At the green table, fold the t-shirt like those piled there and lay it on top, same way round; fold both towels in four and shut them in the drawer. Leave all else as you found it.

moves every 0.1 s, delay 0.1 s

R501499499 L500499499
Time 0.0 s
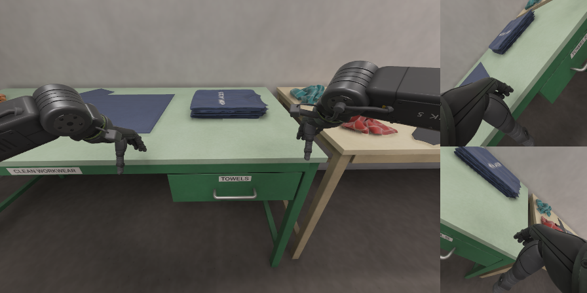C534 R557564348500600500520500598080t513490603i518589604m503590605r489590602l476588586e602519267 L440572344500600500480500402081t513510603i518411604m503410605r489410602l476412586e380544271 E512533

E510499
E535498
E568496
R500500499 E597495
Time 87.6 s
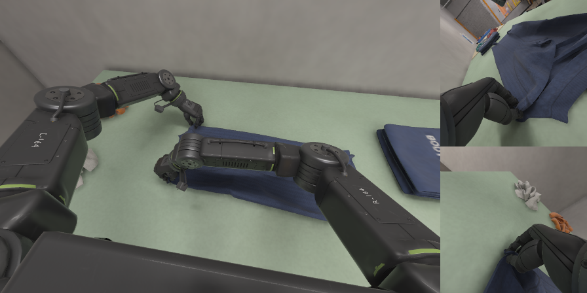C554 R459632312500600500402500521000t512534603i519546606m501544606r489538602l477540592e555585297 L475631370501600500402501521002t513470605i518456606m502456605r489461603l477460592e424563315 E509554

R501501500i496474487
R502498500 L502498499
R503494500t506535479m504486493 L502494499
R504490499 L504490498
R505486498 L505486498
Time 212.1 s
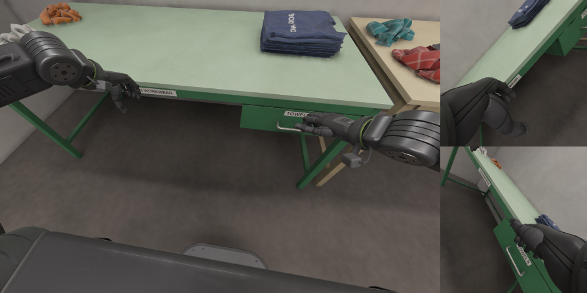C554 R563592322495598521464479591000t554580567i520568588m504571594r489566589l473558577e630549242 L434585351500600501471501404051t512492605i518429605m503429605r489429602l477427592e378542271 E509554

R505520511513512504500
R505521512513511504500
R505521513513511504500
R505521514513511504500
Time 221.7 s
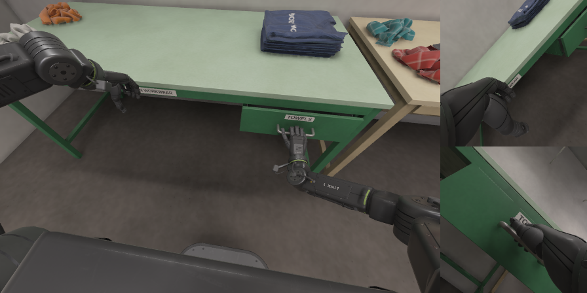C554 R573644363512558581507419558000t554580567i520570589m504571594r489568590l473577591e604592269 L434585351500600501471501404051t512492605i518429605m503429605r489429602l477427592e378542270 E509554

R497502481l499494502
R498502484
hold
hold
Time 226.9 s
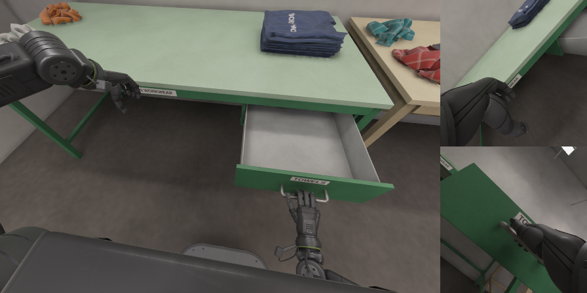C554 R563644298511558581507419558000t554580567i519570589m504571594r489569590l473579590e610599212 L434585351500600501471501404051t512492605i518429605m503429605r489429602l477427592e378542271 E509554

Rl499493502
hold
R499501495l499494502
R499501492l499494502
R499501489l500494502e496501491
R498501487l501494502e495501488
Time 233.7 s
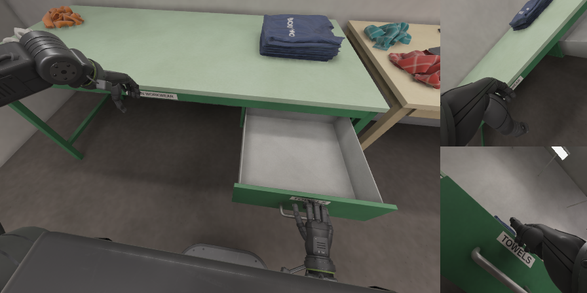C554 R561631285512557581508418557000t554580567i519567588m504571594r489566589l473576591e611591199 L434585351500600501471501404051t512492605i518429605m503429605r489429602l477427592e378542271 E509554

R500468499e502470500 L500467499e500471500
R500470499e501471500 L500469499e500471500
R500472499e500472500 L500471499e500472500
R500472500e500472500 L500471499e500472500
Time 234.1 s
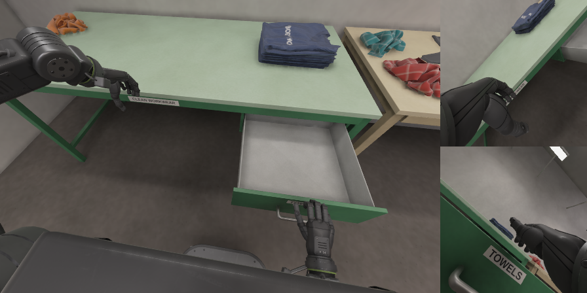C554 R561629285512558581508418557000t554580567i519567588m504571594r489566589l473576591e612591199 L434583351500600501471501404051t512492605i518429605m503429605r489429602l477427592e378541271 E509554

R500471500e500471500 L500471499e500472500
R500470500e500470500 L500470499e500470500
R501469499e500469500 L500469499e500469500
R501469499e500469500 L501469499e500469500
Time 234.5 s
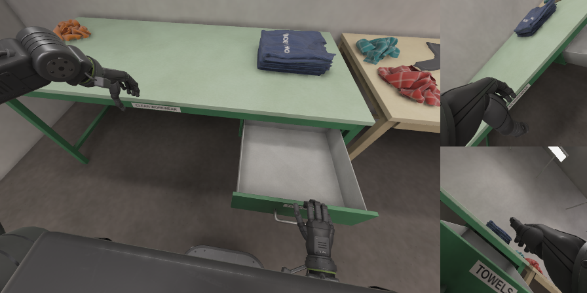C554 R561629285512558581508418557000t554580567i519567588m504571594r489566589l473576591e612591199 L434583351500600501471501404051t512492605i518429605m503429605r489429602l477427592e378542271 E509554

R501469499e500469500 L501469499e500469500
R500469499e500470500 L501469499e500470500
R500471499e500471500 L500471499e500471500
R500472499e500472500 L500471499e500471500
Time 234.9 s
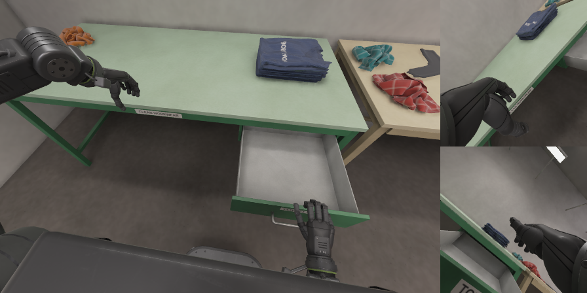C554 R561629285512557581508418557000t554580567i519567588m504571594r489566589l473576591e612591199 L434583351500600501471501404051t512492605i518429605m503429605r489429602l477427592e378542271 E509554

R500473499e500472500 L500472499e500472500
R500472499e500472500 L500471499e500471500
R500471499e500472500 L500471499e500472500
R500472499e500472500 L500471499e500472500
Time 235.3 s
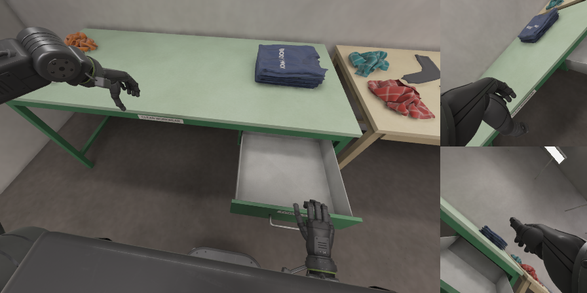C554 R561630285512557581508418557000t554580567i519567588m504571594r489566589l473576591e612591199 L434583351500600501471501404051t512492605i518429605m503429605r489429602l477427592e378542271 E509554

R500471499e500471500 L500470499e500472500
R500472499e499471500 L500471499e500471500
R500474499e498472499 L500474499e500471500
R500479499e498476499 L501479499e500474500
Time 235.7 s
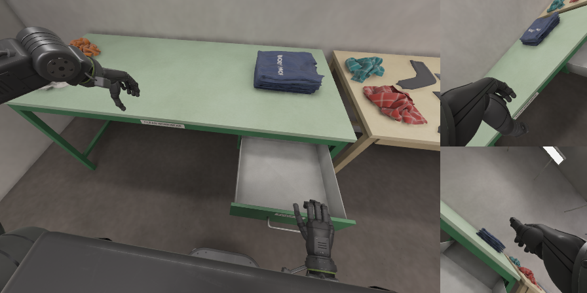C554 R561630285512557581508418557000t554580567i519567588m504571594r489566589l473576591e612591199 L434583351500600501471501404051t512492605i518429605m503429605r489429602l477427592e378542271 E509554

R501486499e498484500 L501486498e500482500
hold
hold
hold
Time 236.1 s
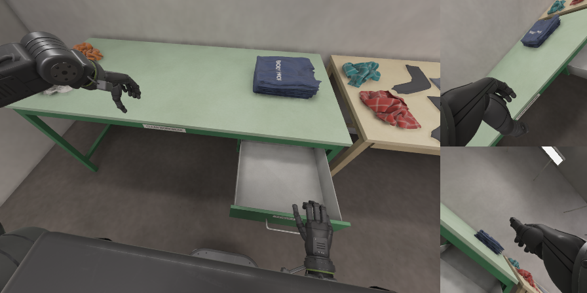C554 R561631285512557581508418557000t554580567i519567588m504571594r489566589l473576591e611591199 L434585351500600501471501404051t512492605i518429605m503429605r489429602l477427592e378542271 E509554

hold
R504494509497499500500
R508490519493498501500
R511486527491497501500
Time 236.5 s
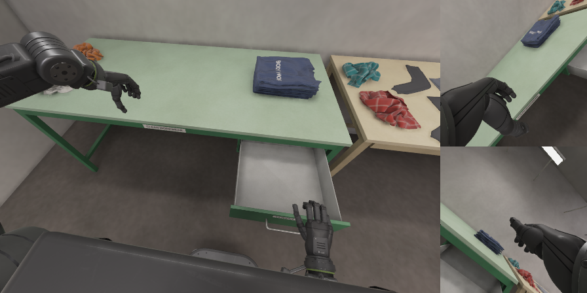C554 R562631286512558581508418557000t554580567i519567588m504571594r489566589l473576591e612591200 L434585351500600501471501404051t512492605i518429605m503429605r489429602l477427592e378542271 E509554

R512485529490497501500
R511484529490497501500
R511484529489496501500
R510483529489496501500
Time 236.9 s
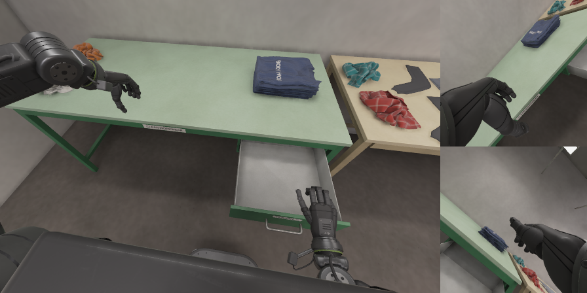C554 R565627294509566574507425566000t554580567i519567588m504571594r489566589l473576591e616587205 L434585351500600501471501404051t512492605i518429605m503429605r489429602l477427592e378542271 E509554

R509483528489496501500
R507483528490497501500 L500499499
R507483527490497501500
R505482528489497501500
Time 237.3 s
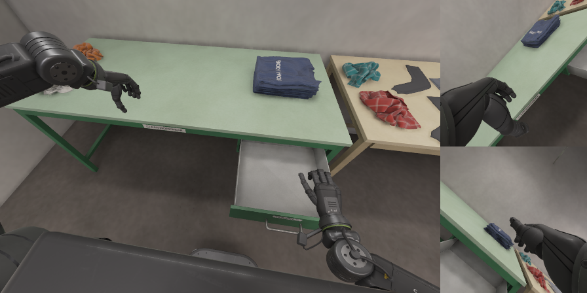C554 R568623303505575566505434575000t554580567i519567588m504571594r489566589l473576591e621583212 L434585351500600501471501404051t512492605i518429605m503429605r489429602l477427592e378542271 E509554

R505482528487496501500
R505481528486496500500
R504480528485495500500
R504480528485495500500
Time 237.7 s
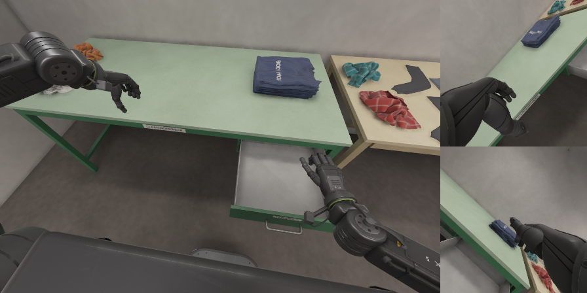C554 R569618312503583556502444583000t554580567i519567588m504571594r489566589l473576591e624580219 L434585351500600501471501404051t512492605i518429605m503429605r489429602l477427592e378542271 E509554

R504481527485495500500
R504481526486496501500
R504482524486496501500
R503483522485495501500
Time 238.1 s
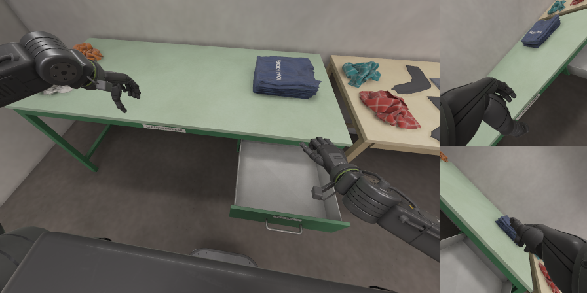C554 R571612321501591542498458591000t554580567i519567588m504571594r489566589l473576591e625577228 L434585351500600501471501404051t512492605i518429605m503429605r489429602l477427592e378542271 E509554

R502484521485495500500
R501485519486495500500
R501487517487494499500 L500499499
R500488516488494499500
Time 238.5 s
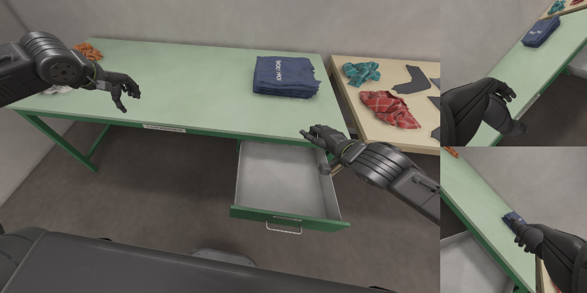C554 R572608328499596527494473596000t554580567i519567588m504571594r489566589l473576591e625577237 L434585351500600501471501404051t512492605i518429605m503429605r489429602l477427592e378542271 E509554

R499489515488493499500
R498490514488493499500
R497491513488493499500
R495491511489493499500e493494529
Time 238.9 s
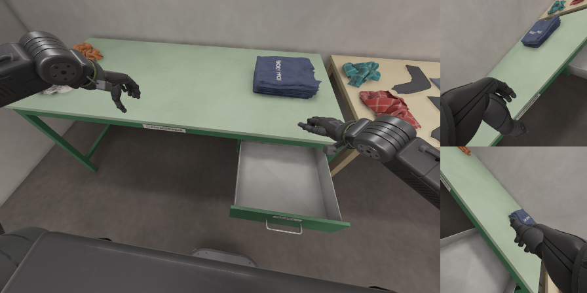C554 R571605332499599513486487598000t554580567i519567588m504571594r489566589l473576591e623578246 L434585351500600501471501404051t512492605i518429605m503429605r489429602l477427592e378542270 E509554

R495493509489494498500e495490527
R497494506e497489520
hold
R500498500498499500500
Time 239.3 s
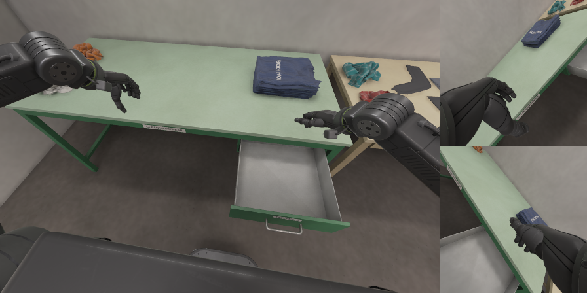C554 R570603335500600501480499598000t554580567i519567588m504571594r489566589l473576591e621576254 L434585351500600501471501404051t512492605i518429605m503429605r489429602l477427592e378542270 E509554

R500499499
hold
hold
hold
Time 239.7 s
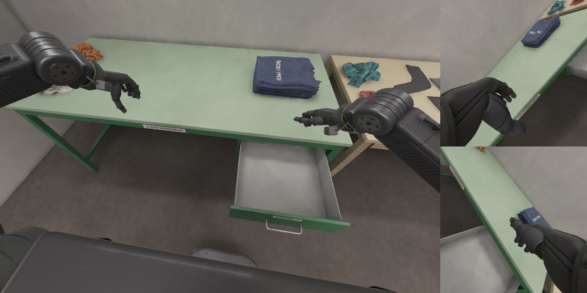C554 R570602336500600500479500598000t554580567i519567588m504571594r489566589l473576591e621575256 L434585351500600501471501404051t512492605i518429605m503429605r489429602l477427592e378542270 E509554

Rt506492506i500503506m500500501
Rt510470520i499509514m500505505r500503504l500502499
Rt497444533i499517515m500511509r500511510l501505498
Rt466426532i499517509m499516509r501518512l503509496
Rt452437519m499511506r501516509l503509496
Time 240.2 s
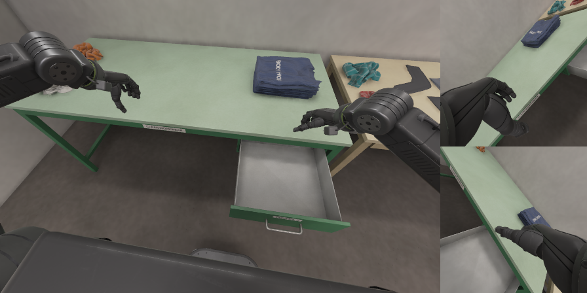C554 R570602336500600500479500598025t560542592i518582603m504579601r489574596l474577591e621575256 L434585351500600501471501404051t512492605i518429605m503429605r489429602l477427592e378542270 E509554

Rt464463505r501513504l503508496
Rt483481497i500501500m500503501r500506501l501505497
Rt491492497r500503500
hold
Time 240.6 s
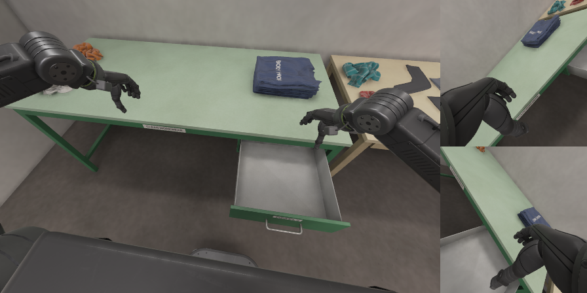C554 R570602336500600500479500598080t518492604i518589604m503589605r490590602l476585587e621575256 L434585351500600501471501404051t512492605i518429605m503429605r489429602l477427592e378542270 E509554

hold
Rt499499500
B501501500
B502504500
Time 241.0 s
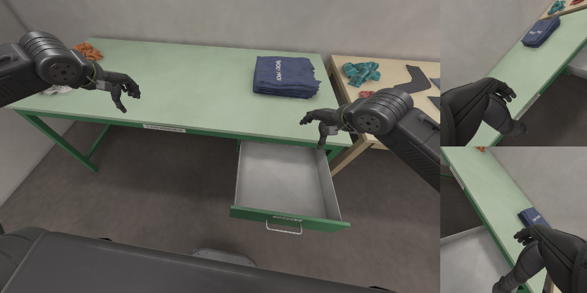C554 R570602336500600500479500598080t513489603i518589604m503590605r490590602l477585587e621575256 L434585351500600501471501404051t512492605i518429605m503429605r489429602l477427592e378542270 E509554

B504508500
B507514500
B510519500
B512523500
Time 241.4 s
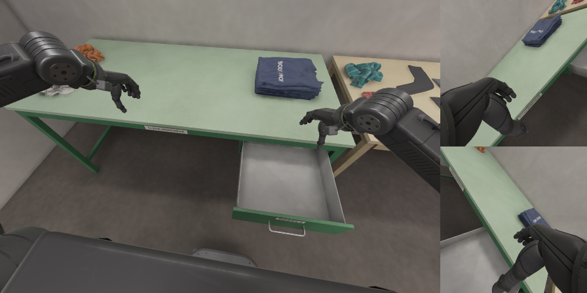C554 R570602336500600500479500598080t513489603i518589604m503590605r490590602l477585587e621575256 L433584351500600501471501404051t512492605i518429605m503429605r489429602l477427592e378542270 E509554

B514527500
B516532500
B518537500
B520541500
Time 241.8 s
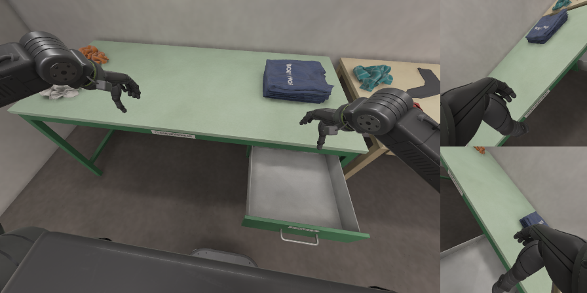C554 R570602336500600500479500598080t513489603i518589604m503590605r490590602l477585587e622575255 L433585351500600501471501404051t512492605i518429605m503429605r489429602l477427592e379542269 E509554

B523544500
B525548500
B526551500
B527554499
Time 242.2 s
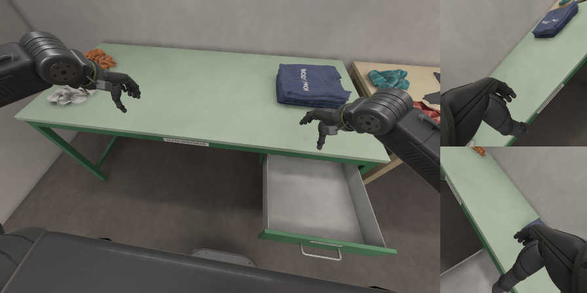C554 R570602336500600500479500598080t513489603i518589604m503590605r490590602l477585587e623575254 L433585351500600501471501404051t512492605i518429605m503429605r489429602l477427592e380542269 E509554

B529557499
B530559500
B531561500
B532563500
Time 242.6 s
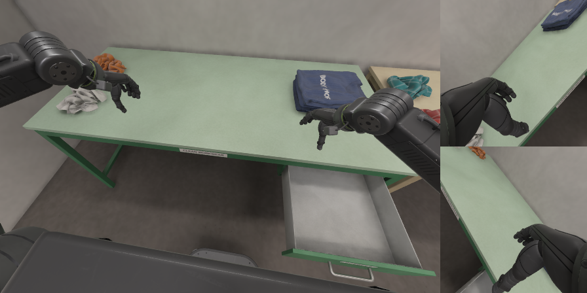C554 R570602336500600500479500598080t513489603i518589604m503590605r490590602l477585587e624575254 L433585351500600501471501404051t512492605i518429605m503429605r489429602l477427592e381542269 E509554

B533565500
B534566500
B534567500
B534567500
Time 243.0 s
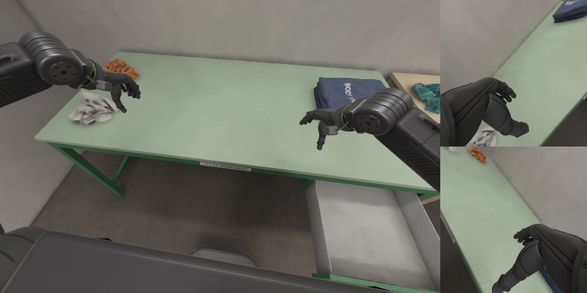C554 R570602336500600500479500598080t513489603i518589604m503590605r490590602l477585587e624575253 L434585351500600501471501404051t512492605i518429605m503429605r489429602l477427592e381542268 E509554

B534567500
B534567500
B533566499
B533565499
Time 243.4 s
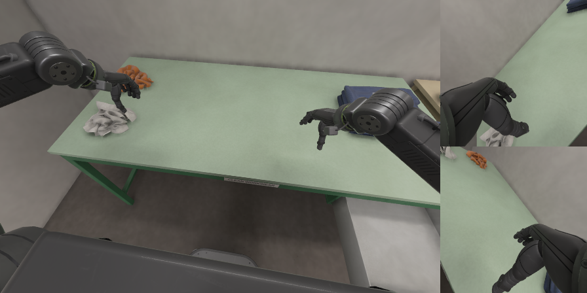C554 R570602336500600500479500598080t513489603i518589604m503590605r490590602l477585587e624575253 L434585351500600501471501404051t512492605i518429605m503429605r489429602l477427592e381542268 E509554

B532564500
B532562500
B530560500
B529557500
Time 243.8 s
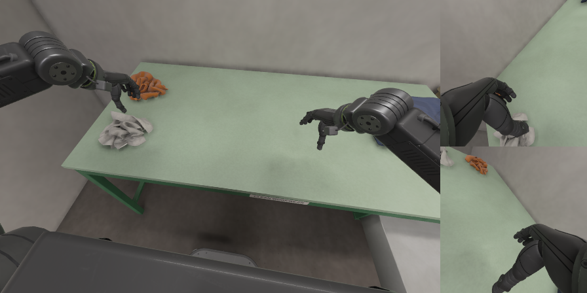C554 R570602336500600500479500598080t513489603i518589604m503590605r490590602l477585587e624575253 L434585351500600501471501404051t512492605i518429605m503429605r489429602l477427592e381542268 E509554

B528555500
B527552500
B525549500
B523545500
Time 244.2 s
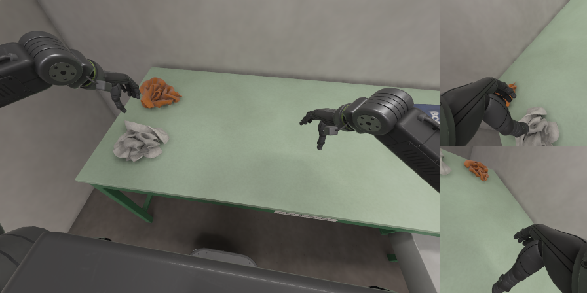C554 R570602336500600500479500598080t513489603i518589604m503590605r490590602l477585587e624575254 L434585351500600501471501404051t512492605i518429605m503429605r489429602l477427592e381542268 E509554

B521541500
B518537500
B516533500
B515528499
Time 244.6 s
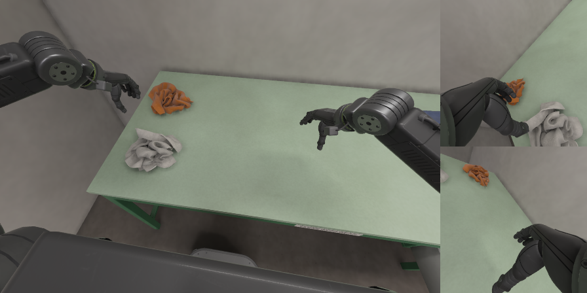C554 R570602336500600500479500598080t513489603i518589604m503590605r490590602l477585587e623575254 L434585351500600501471501404051t512492605i518429605m503429605r489429602l477427592e380542269 E509554

B513524500
B510520500
B507515500
B505510500
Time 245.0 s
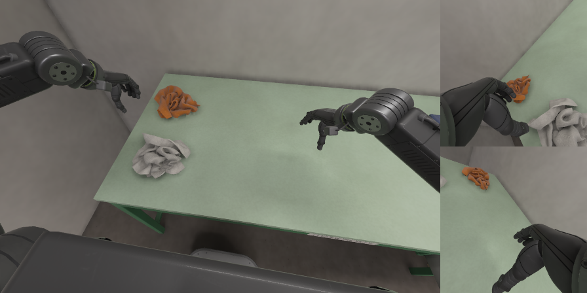C554 R570602336500600499479501598080t513489603i518589604m503590605r490590602l477585587e622575254 L434585351500600501471501404051t512492605i518429605m503429605r489429602l477427592e379542269 E509554

hold
hold
hold
hold
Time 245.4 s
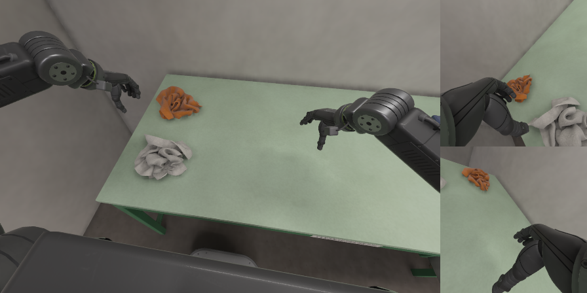C554 R570602336500600500479500598080t513489603i518589604m503590605r490590602l477585587e621575255 L434585351500600501471501404051t512492605i518429605m503429605r489429602l477427592e378542270 E509554

hold
hold
hold
hold
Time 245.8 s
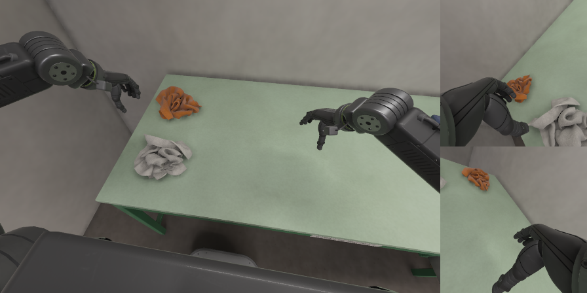C554 R570602336500600500479500598080t513489603i518589604m503590605r490590602l477585587e621575255 L434585351500600501471501404051t512492605i518429605m503429605r489429602l477427592e378542270 E509554

hold
hold
E505500
E520500
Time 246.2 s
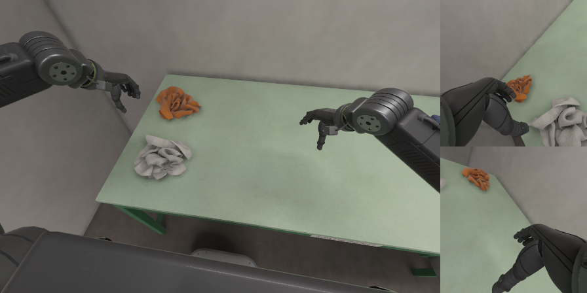C554 R570602336500600500479500598080t513489603i518589604m503590605r490590602l477585587e621575256 L434585351500600501471501404051t512492605i518429605m503429605r489429602l477427592e378542270 E509554

E535500
E536500
hold
hold
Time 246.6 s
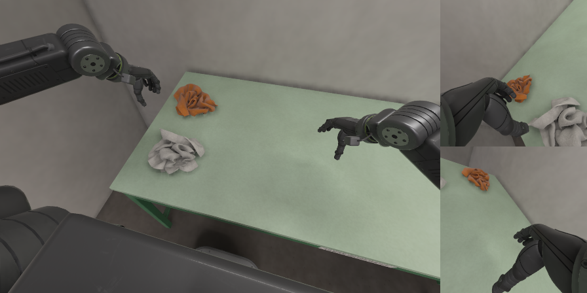C554 R582602326500600500491500600080t513489603i518589604m503590605r490590602l477585587e623575240 L449585358500600501460501409051t512492605i518429605m503429605r489429602l477427592e384542285 E516554

hold
hold
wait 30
L508509497501499500500t500496500i500505501m500504501r500505500l500504500
L516518495i500506501
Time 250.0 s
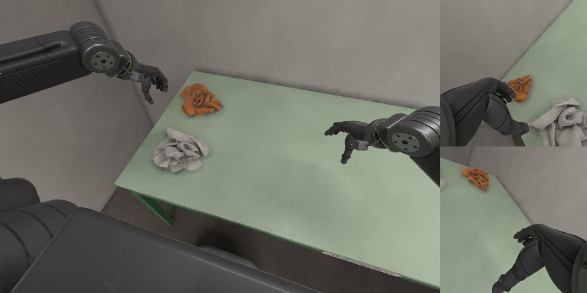C554 R585602324500600500494500600080t513489603i518589604m503590605r490590602l477585587e623575238 L452585360500600501457501410051t512492605i518429605m503429605r489429602l477427592e385542288 E517554

L522527493502498499500t500496500i500505500m500505500r500505500l500504500
L524530492502498499500t500496500i500504500m500505500r500503500l500503500
L524531491502497499500t500499500i500502500m500501500
L524531491502497498500t501490498i500507499m500503499
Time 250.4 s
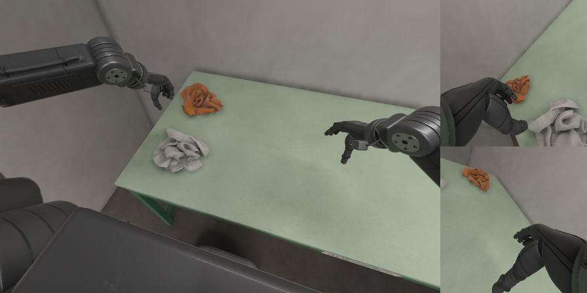C554 R585602325500600500494500600080t513489603i518589604m503590605r490590602l477585587e623575238 L457592358501600502459502409041t513488605i518435605m503434605r489435602l477432592e387542291 E517554

L524531491t500499500i500501500m500501500
L523531492502498498500t500491499i500504499m500504499
L522532492502498499500t499502500i500497500m500500501
L521532492502498499500t500502500m500499500
